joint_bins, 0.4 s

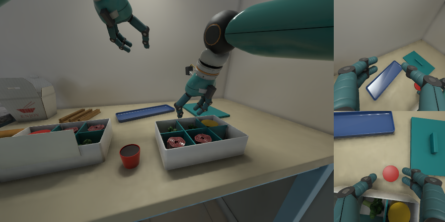R joints 85 8 -58 65 58 -71 101, 547 179 54, 32 36 -88, 83 -55 8, 56, tips 0 -37 146, 12 36 146, -12 36 147. L joints 45 80 -10 128 50 -88 151, 507 368 270, 80 19 -57, 24 -97 1, 52, tips 0 35 146, 12 -34 147, -12 -34 146. Torso joints 481. Base. Head 32 20. Camera 187 49 196, 80 49 -35, 53 -85 0

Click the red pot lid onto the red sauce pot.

124 118 126 105 125 142 116 113 128 128 128 128 128 128 128 128 128 128 128 128 128 128 128 128 105 128 128 128 128 128 128 128 128 128 128 128 128 128 128 128
